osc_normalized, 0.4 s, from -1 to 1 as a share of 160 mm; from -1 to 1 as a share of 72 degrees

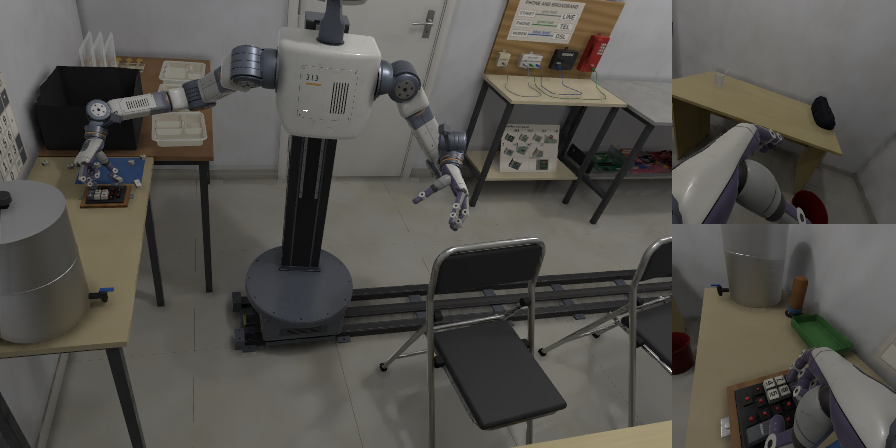R 141 -659 47, 29 38 -88, 84 -54 4, 29, tips 16 14 107, 17 74 107, 6 43 74, -10 40 66, -21 39 59. L 493 263 276, 52 -65 -56, -81 -58 -8, 96, tips 15 12 123, 21 -106 124, 4 -106 125, -13 -107 122, -28 -104 102. Base. Camera 1414 -153 955, -77 14 -62, 8 99 13

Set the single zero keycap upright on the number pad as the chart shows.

[-0.210, 0.041, 0.003, 0.011, 0.013, -0.486, 0.49, 0.000, 0.011, 0.003, 0.000, 0.000, 0.000, 0.000, 0.000, 0.000, 0.000, 0.000, 0.000, 0.000, 0.000, 0.000, 0.000, 0.000, 0.000, 0.000, 0.000, 0.000, -1.00, 0.000, 0.000, 0.000, 0.000, 0.000, 0.000, 0.000, 0.000, 0.000, 0.000, 0.000, 0.000, 0.000, 0.000, 0.000, 0.000, 0.000, 0.000]
